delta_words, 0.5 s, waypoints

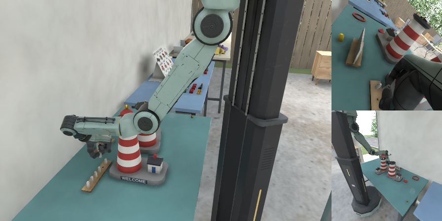R -304 739 1057, 4 100 3, 71 -5 70, 0, tips 22 41 128, 25 67 131, 8 53 79, -13 50 70. Base. Camera 810, 1 42 91, 100 -1 0

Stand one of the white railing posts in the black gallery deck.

R right 14 up 91 away 45 tipaway 1 ccw 20t501504499i501496498m500500500r500500500 B500500500
